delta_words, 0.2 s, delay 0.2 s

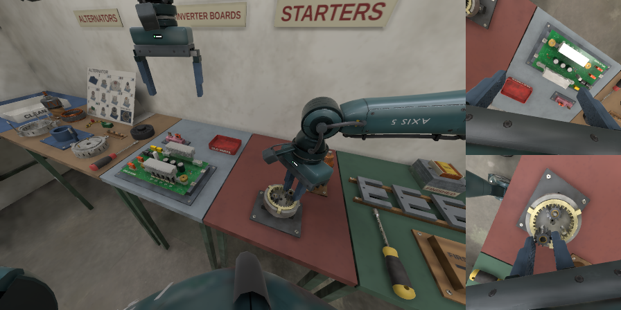R 157 334 257, 0 100 -1, -39 1 92, 26. L -141 119 396, 0 100 0, -100 0 8, 110. Base. Camera 463, 0 63 77, 100 0 0

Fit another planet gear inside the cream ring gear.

R right 1 down 9 close 4 L right 0
